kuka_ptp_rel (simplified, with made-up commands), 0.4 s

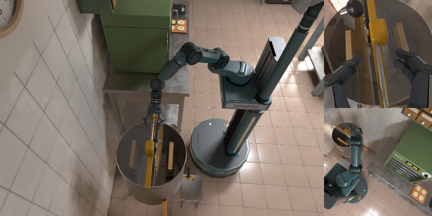R joints 15 -48 49 82 67 36 -13, 546 342 1052, 8 70 -71, 99 -11 2, 52, tips 0 -34 122, 10 33 123, -10 32 123. Torso joints 792. Camera 443 975 2132, 5 -57 -82, -100 -7 -1

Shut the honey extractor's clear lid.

PTP_REL {A1 7.85, A2 -14.00, A3 0.06, A4 7.04, A5 11.16, A6 -3.89, A7 -15.12}
GRIP(52.5)
